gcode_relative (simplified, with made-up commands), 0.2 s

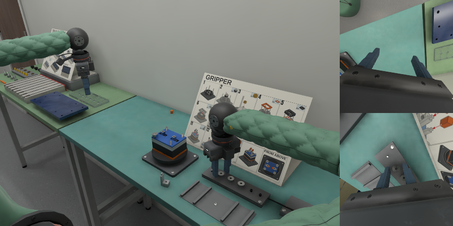R 705 -173 886, 0 0 -100, 80 -60 0, 34. L 785 459 1063, 0 0 -100, 71 71 0, 88. Camera 6 -388 1487, 77 44 -46, 47 -88 -5

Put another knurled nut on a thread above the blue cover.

T1 G91 G1 X0.3 Y-0.2 Z-4.1
